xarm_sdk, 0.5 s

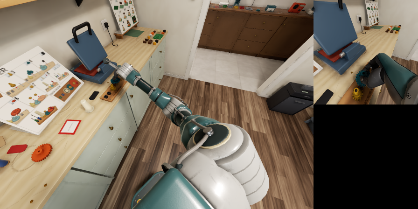R 752 -238 86, 50 41 -76, 68 -73 6, 7, tips 16 30 124, 16 59 126, 7 45 64, -10 43 57, -22 42 52. Base. Camera 109 -53 574, 45 -40 -80, -66 -75 0
arm.set_servo_cartesian([751.9, -238.1, 85.8, 175.7, -40.1, 45.8])
arm.set_gripper_position(63)
arm.move_thumb(16.2, 30.1, 124.1)
arm.move_index(15.7, 59.3, 125.9)
arm.move_middle(6.8, 45.1, 63.5)
arm.move_ring(-10.0, 43.2, 56.8)
arm.move_little(-21.7, 41.9, 51.6)
base.move(0.0, 0.0, 0.0)

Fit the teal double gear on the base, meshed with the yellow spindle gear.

arm.set_servo_cartesian([753.2, -237.9, 82.7, 175.8, -40.0, 45.7])
arm.set_gripper_position(0)
arm.move_thumb(14.8, 37.0, 122.1)
arm.move_index(16.6, 51.1, 122.9)
arm.move_middle(6.7, 45.1, 63.3)
arm.move_ring(-10.4, 42.7, 56.2)
arm.move_little(-22.0, 41.8, 51.7)
